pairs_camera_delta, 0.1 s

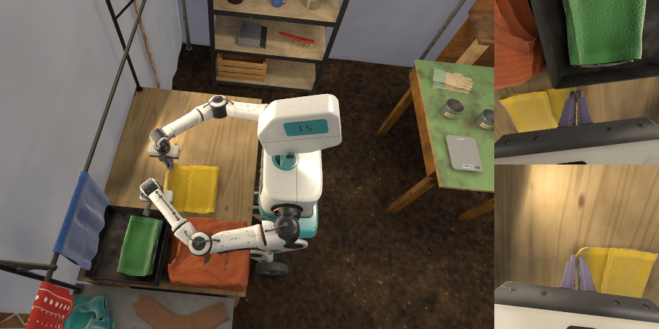R -374 5 1604, -3 45 89, 100 9 -2, 7. L -379 185 1516, -2 37 93, -100 -9 2, 5. Base. Camera 2304, 6 -45 -89

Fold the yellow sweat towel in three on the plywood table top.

R: position x=+10 y=-7 z=-13 rotation rx=+0.3 ry=-0.2 rz=+0.1 grip=+1 | L: position x=+10 y=-7 z=-12 rotation rx=+0.1 ry=-0.3 rz=+0.2 grip=+1
